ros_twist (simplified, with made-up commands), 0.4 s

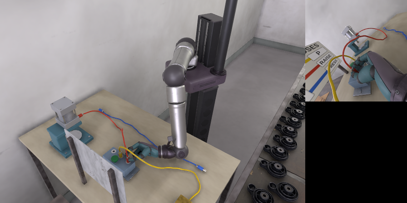R 554 336 68, 97 21 -9, 21 -97 8, 8, tips 17 35 124, 24 58 126, 6 59 124, -10 43 56, -22 42 51. Base. Camera 736 955 861, -35 -72 -60, -90 45 -1

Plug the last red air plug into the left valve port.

twist: {linear: {x: -0.001, y: 0.002, z: -0.007}, angular: {x: -0.07, y: 0.03, z: 0.00}}
gripper: {position: 0.000}
thumb: {thumb_x: 0.009, thumb_y: 0.039, thumb_z: -0.030}
index: {index_x: -0.007, index_y: -0.026, index_z: -0.016}
middle: {middle_x: -0.001, middle_y: -0.022, middle_z: -0.015}
ring: {ring_x: 0.000, ring_y: 0.000, ring_z: 0.000}
little: {little_x: 0.000, little_y: 0.000, little_z: 0.000}
cmd_vel: {linear: {x: 0.000, y: 0.000}, angular: {z: 0.000}}
